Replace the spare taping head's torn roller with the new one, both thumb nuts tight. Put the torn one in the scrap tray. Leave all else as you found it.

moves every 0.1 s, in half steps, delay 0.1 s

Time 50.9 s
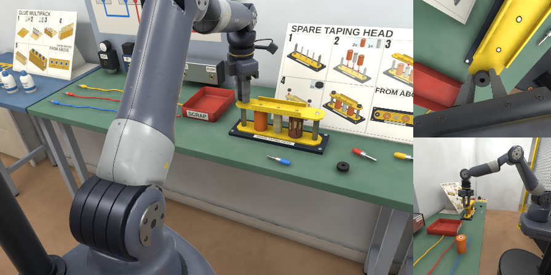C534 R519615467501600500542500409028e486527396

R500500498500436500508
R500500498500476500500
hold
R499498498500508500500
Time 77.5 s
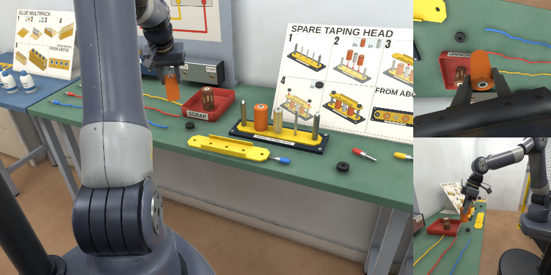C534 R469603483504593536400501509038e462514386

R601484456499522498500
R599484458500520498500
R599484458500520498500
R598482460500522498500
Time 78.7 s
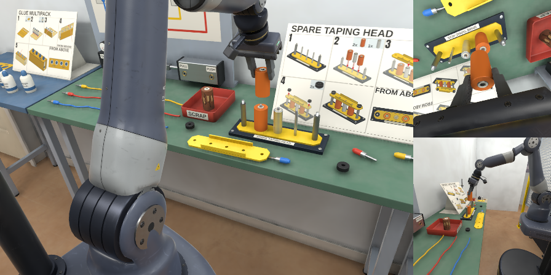C534 R535593457522593530416502554038e480510372

R581524464503518497500
R562550472502514499500
R532538485
R510512494
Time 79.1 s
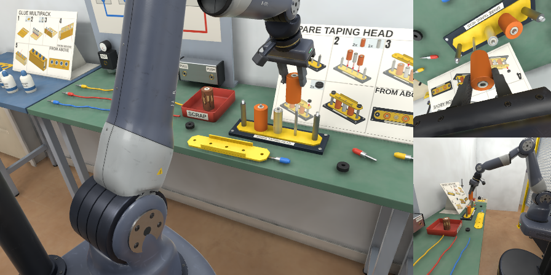C534 R553598449527592529424502565038e488512373

hold
hold
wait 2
R497498497
hold
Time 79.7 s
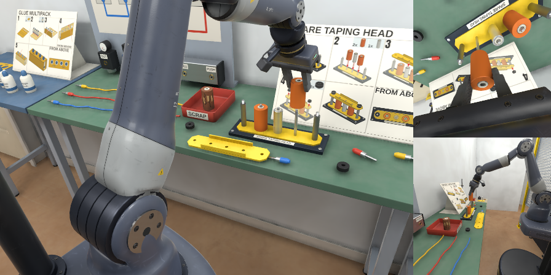C534 R554600449527592528425502566038e489513373

hold
hold
R499506498
R499514498
R500516498
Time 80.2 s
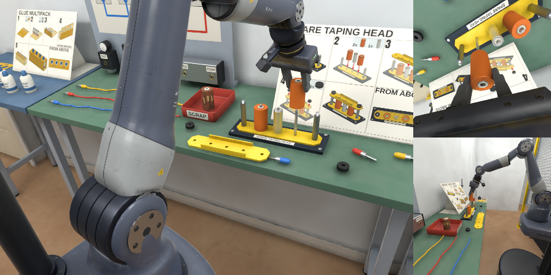C534 R554601449527592528425502566038e488513373

R500514500
R499514498
R499512498
R499508498
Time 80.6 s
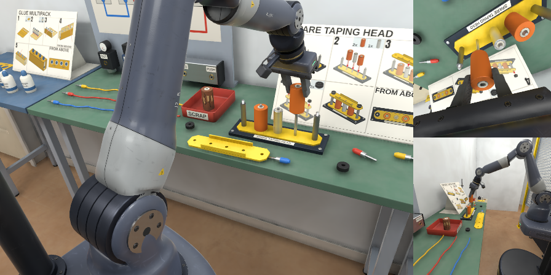C534 R554604449528592528425503566038e489514374

hold
hold
hold
R499520498
R499542498
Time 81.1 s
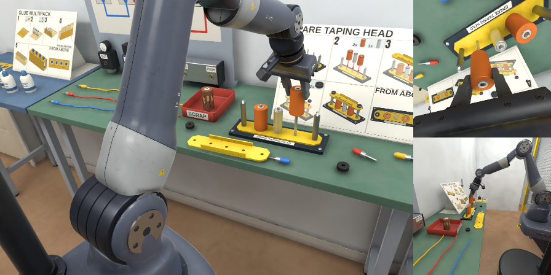C534 R554606449528592528425502566038e490514375

R498552500
R499550498
R497550497
R497548497
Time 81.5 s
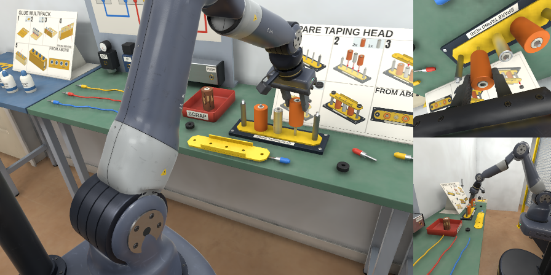C534 R554616449528592528424503566038e492517378

R497542497
R497526497
R497512497
hold
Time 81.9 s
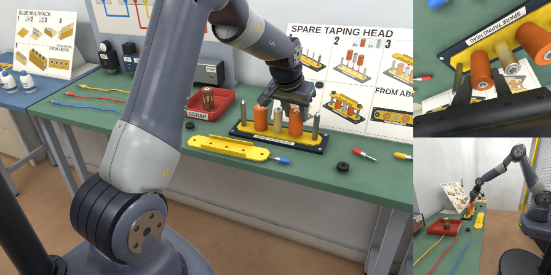C534 R555623449527592528424502566038e495519380

hold
R497506497500500500510
hold
hold
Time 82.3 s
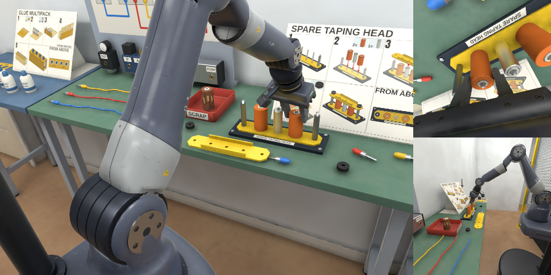C534 R554624449527592528424502566045e495520381

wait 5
R500498498
hold
hold
R500472498
R499446498
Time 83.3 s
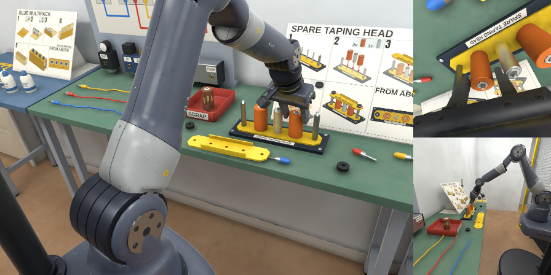C534 R554624449527592528424502566048e495520381

R491432494498494500500
R479436487494486499524
R447464471484466496500
R418500458475444494500
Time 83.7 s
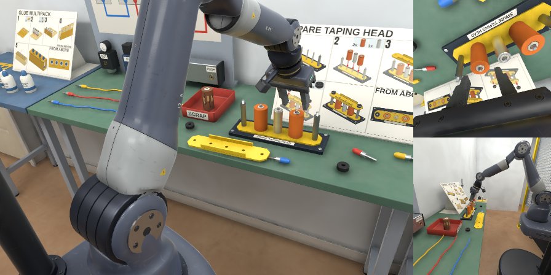C534 R552611447526592528421504562053e490515375

R401522460471424493500
R398532469468414494500
R402538487468406496500
R407540502467398500500
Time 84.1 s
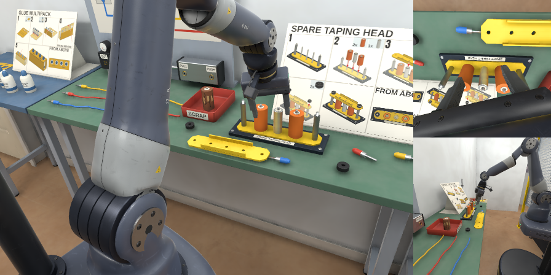C534 R535613440520596521403516520072e482510372

R413542512470396503500
R416544517474398506500
R424554517479406509500
R439562516485420511500
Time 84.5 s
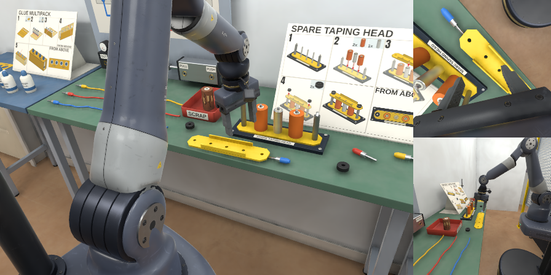C534 R513624442507600506423510437072e479513380

R463542508492452508500
hold
R500498498500498500500
hold
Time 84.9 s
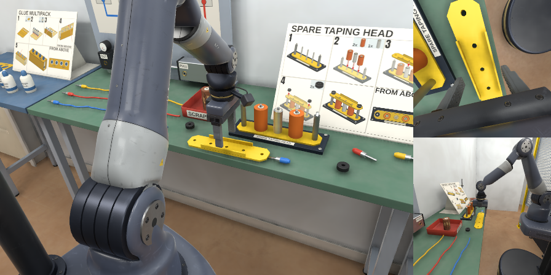C534 R504633445501600500453500412072e479518387

hold
R500526498502500500496
R501548496
R501540496
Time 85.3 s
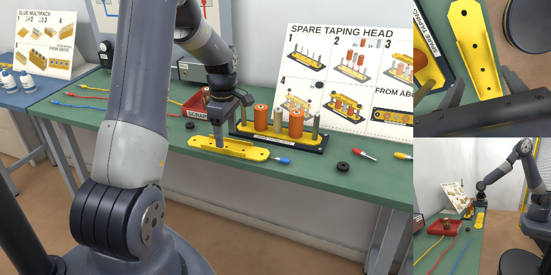C534 R504635445501600500453501412068e480519388

R499516498
R499504498
hold
hold
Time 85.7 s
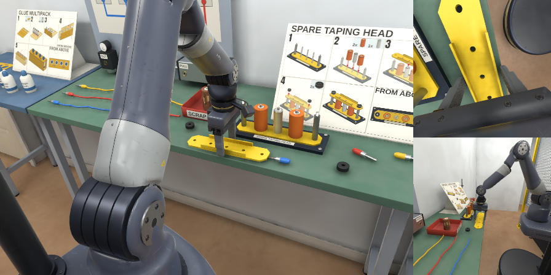C534 R504641445501600500453501412068e481521391

R500498498500500500460
R500498498500500500460
R500498498500500500460
R500498498500500500460
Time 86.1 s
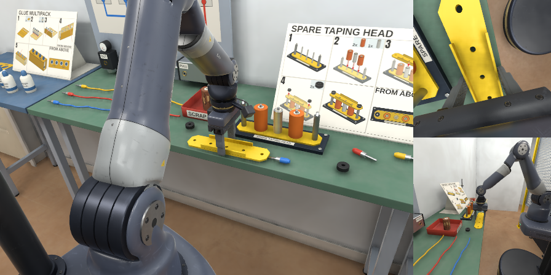C534 R504641444501600500453501412056e481521391

R500498498500500500490
R500498498500500500490
R500498498500500500490
hold
